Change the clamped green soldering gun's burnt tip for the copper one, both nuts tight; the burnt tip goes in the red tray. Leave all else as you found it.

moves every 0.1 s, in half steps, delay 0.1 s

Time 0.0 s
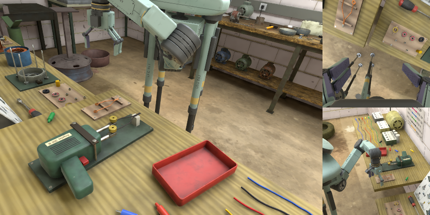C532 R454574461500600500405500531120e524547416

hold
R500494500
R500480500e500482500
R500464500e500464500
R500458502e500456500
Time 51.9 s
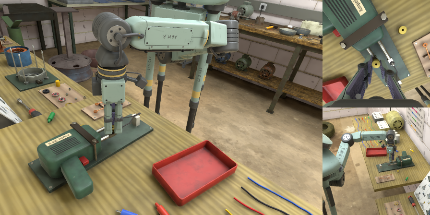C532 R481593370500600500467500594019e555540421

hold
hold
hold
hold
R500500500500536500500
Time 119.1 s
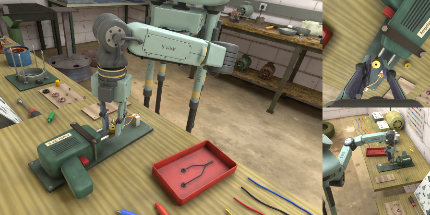C532 R481593370500600499400500495026e556552416

R500500498500384500500e501468512
R500500498500384500500
R500498500500380502500
R500500500500382502500
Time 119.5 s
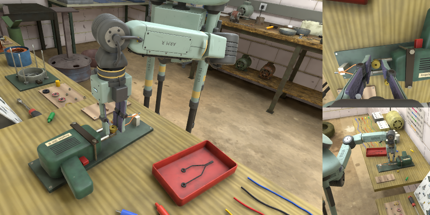C532 R481593369500600500441500419026e556546418

R500500500500382500500
R500498500500380500500e500496502
R500498500500384500500
R502502500500382500500e502506498
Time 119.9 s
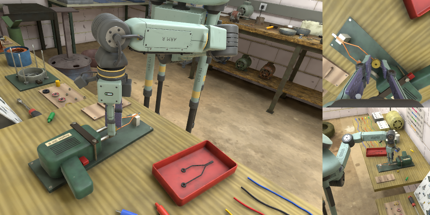C532 R481593369500600500527500404026e556543419

R500500500500384500500e502506498
R500500500500382500500e502504500
R500500500500382500500e502502500
R500500502500382500500
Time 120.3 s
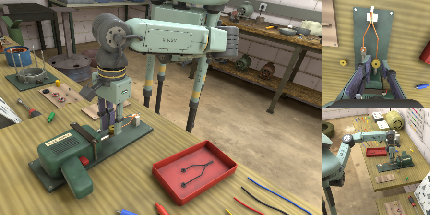C532 R481593369500600500591500459026e556544419

R500500500500382500500e502502500
R500500500500384500500
R500502500500380500500e502504500
R500500502500382500500e502506498
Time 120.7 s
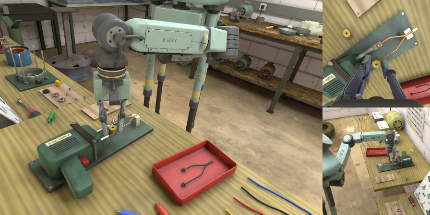C532 R481593369500600500589500545026e556543419

R500500502500380500500
R500500500500382500500e500500500
R500498500500382500500e500504500
R500500500500398500500
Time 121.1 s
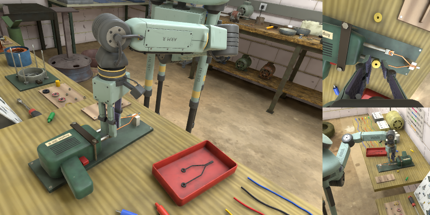C532 R481593370500600500520500598026e556543419

R500500500500412500486
R500500500500444500500
R500500500500480500483
R500500500500530500500
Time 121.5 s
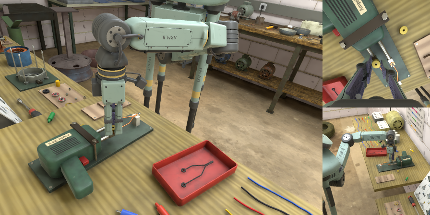C532 R481593370500600500467500594020e555540420

R500500500500572500500
R500500500500598500500
R500500500500614500500
R500500500500616500500
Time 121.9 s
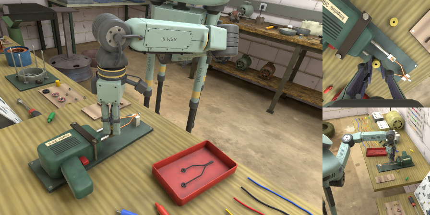C532 R481593370500600500523500597019e556545419

R500500500500620500500
R500500500500616500500e501532488
R500500500500618500500
R500500500500618500500
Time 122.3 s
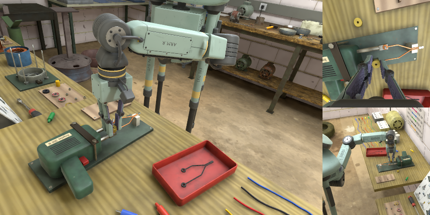C532 R481593370500600499590500543019e556551416

R500500500500618500500
R500500500500618500500e500502498
R500500500500618500500e500492502
R500500500500622500500
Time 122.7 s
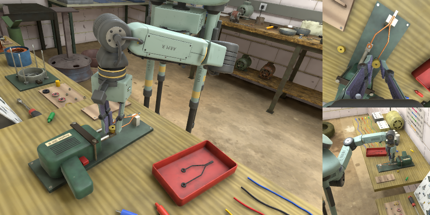C532 R481593370500600500591500458019e556552416

R500500500500620498500
R500500500500618500500e500494502
R502500500500620500500
R500500500500620500500
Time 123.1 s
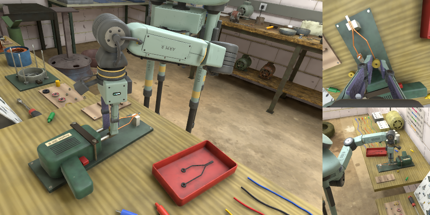C532 R481593369500600500524500403020e556553415

R500500500500622498500e498492502
R500500500500622500500
R502500500500622500500
R500500500500620500500e500494502
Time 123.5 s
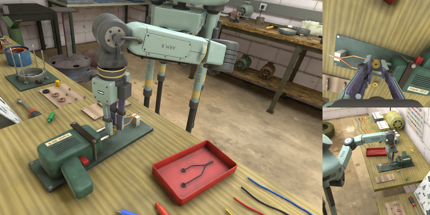C532 R481593370500600500439500420020e556554415

R500500500500622500500
R500498500500622500500
R500498500500620500500e498496500
R500500500498622500500e502484506
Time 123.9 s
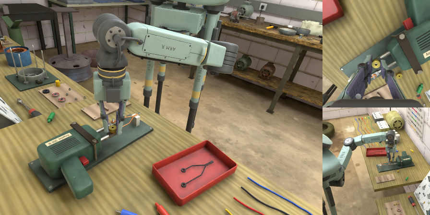C532 R481593370500600500400500498020e556553415

R500500500498618500500
R500500498500608500500
R500500500500592500500
R500500500500556500500
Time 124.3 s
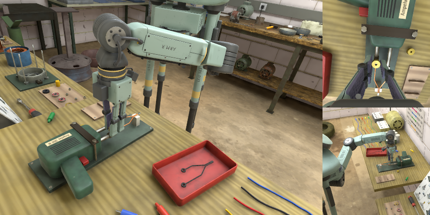C532 R481593370500600500431500573019e556555415

hold
hold
hold
R500500500500502500510
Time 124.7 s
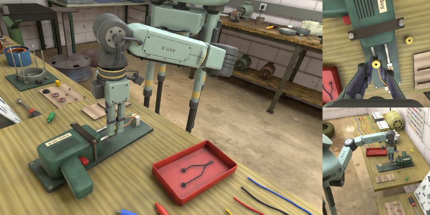C532 R481593370500600500443500582019e556555415

R500500500498502500507
hold
hold
hold
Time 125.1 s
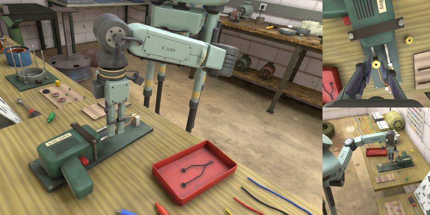C532 R481593370500600499444500583026e556555415

hold
R498482500502484500500
R494466502502464500500
R483468509500432500500
R471478514500404500505
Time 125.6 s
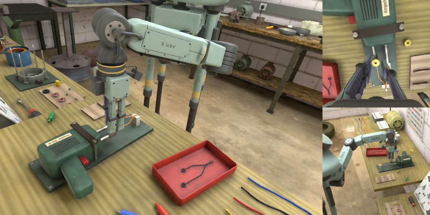C532 R480589370500600500428500570026e554551415

R463488517500392500500
R459494519500388500500
R459498519500390500500
R459498519500388500500
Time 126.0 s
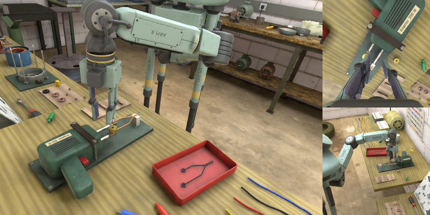C532 R472586374500600500400500496031e549545416

R459500519500390500500e475464508
R459500519500390502500e476486500
R461502519500390502500e476498496
R461508519500390500500e473504492
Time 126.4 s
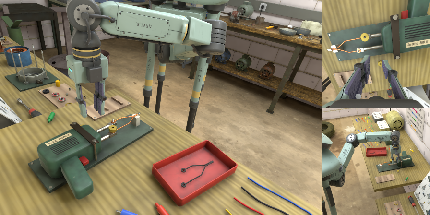C532 R463586379500600500436500423031e543541416

R467516517500388500500e479508492
R475530512500388502500e487510493
R484540505500388502500e495520490
R492542503500390500500e499516492
